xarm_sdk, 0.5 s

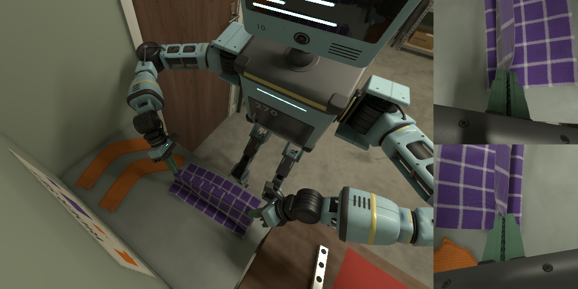R 460 -225 905, 12 58 -80, 86 34 38, 2. L 427 103 902, 21 -55 -81, -91 19 -37, 2. Base. Camera 694 130 1617, -48 -34 -81, -59 81 2
right.set_servo_cartesian([459.9, -225.0, 904.8, 154.9, -27.3, 123.9])
right.set_gripper_position(14)
left.set_servo_cartesian([427.1, 103.1, 902.0, -155.7, -27.6, -113.6])
left.set_gripper_position(15)
base.move(0.0, 0.0, 0.0)

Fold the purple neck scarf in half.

right.set_servo_cartesian([388.5, -223.9, 835.1, 169.5, -15.0, 127.3])
right.set_gripper_position(0)
left.set_servo_cartesian([357.9, 89.5, 833.9, -170.3, -15.0, -117.4])
left.set_gripper_position(0)
base.move(0.2, 0.0, 0.0)
